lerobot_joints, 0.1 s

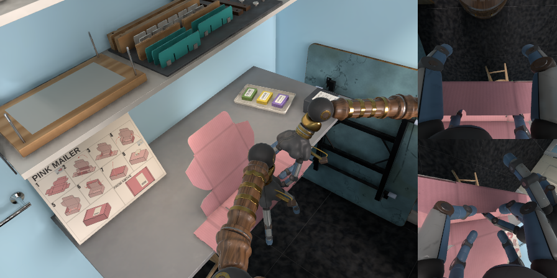R joints 57 58 -89 111 68 -65 -13, 688 -88 992, 27 54 -79, 36 71 61, 76, tips 0 -46 177, 49 0 179, 0 50 179, -50 0 179. L joints 28 65 -91 96 66 -93 21, 645 28 919, -2 0 -100, -69 73 2, 195, tips 0 109 179, 110 0 179, 0 -111 179, -110 0 179. Torso joints 417. Base. Camera 219 594 1940, 56 -48 -67, -73 -67 -13
{"right_j1.pos": 56.8, "right_j2.pos": 57.9, "right_j3.pos": -89.5, "right_j4.pos": 110.9, "right_j5.pos": 68.1, "right_j6.pos": -64.8, "right_j7.pos": -13.3, "right_grip.pos": 39, "right_thumb_x.pos": 0.0, "right_thumb_y.pos": -45.8, "right_thumb_z.pos": 177.5, "right_index_x.pos": 49.4, "right_index_y.pos": 0.0, "right_index_z.pos": 178.7, "right_middle_x.pos": 0.0, "right_middle_y.pos": 49.7, "right_middle_z.pos": 178.9, "right_ring_x.pos": -49.7, "right_ring_y.pos": 0.3, "right_ring_z.pos": 179.2, "left_j1.pos": 28.2, "left_j2.pos": 65.1, "left_j3.pos": -90.7, "left_j4.pos": 96.3, "left_j5.pos": 66.0, "left_j6.pos": -92.5, "left_j7.pos": 21.2, "left_grip.pos": 100, "left_thumb_x.pos": 0.0, "left_thumb_y.pos": 109.2, "left_thumb_z.pos": 179.0, "left_index_x.pos": 110.1, "left_index_y.pos": 0.1, "left_index_z.pos": 178.7, "left_middle_x.pos": 0.2, "left_middle_y.pos": -110.8, "left_middle_z.pos": 178.6, "left_ring_x.pos": -109.6, "left_ring_y.pos": 0.1, "left_ring_z.pos": 178.8, "t1.pos": 417.0, "forward.pos": 0.0, "left.pos": 0.0, "turn_left.pos": 0.0}

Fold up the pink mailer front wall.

{"right_j1.pos": 62.9, "right_j2.pos": 54.8, "right_j3.pos": -91.3, "right_j4.pos": 116.6, "right_j5.pos": 67.3, "right_j6.pos": -63.0, "right_j7.pos": -14.3, "right_grip.pos": 41, "right_thumb_x.pos": 0.0, "right_thumb_y.pos": -50.8, "right_thumb_z.pos": 179.5, "right_index_x.pos": 49.8, "right_index_y.pos": 0.0, "right_index_z.pos": 178.9, "right_middle_x.pos": 0.0, "right_middle_y.pos": 49.9, "right_middle_z.pos": 179.2, "right_ring_x.pos": -50.0, "right_ring_y.pos": 0.3, "right_ring_z.pos": 179.2, "left_j1.pos": 26.0, "left_j2.pos": 65.0, "left_j3.pos": -90.6, "left_j4.pos": 91.4, "left_j5.pos": 69.4, "left_j6.pos": -94.5, "left_j7.pos": 19.2, "left_grip.pos": 95, "left_thumb_x.pos": 0.0, "left_thumb_y.pos": 109.7, "left_thumb_z.pos": 178.3, "left_index_x.pos": 109.4, "left_index_y.pos": -0.8, "left_index_z.pos": 178.7, "left_middle_x.pos": -3.7, "left_middle_y.pos": -76.5, "left_middle_z.pos": 186.3, "left_ring_x.pos": -93.6, "left_ring_y.pos": -3.4, "left_ring_z.pos": 183.5, "t1.pos": 415.8, "forward.pos": 0.1, "left.pos": -0.1, "turn_left.pos": 0.0}
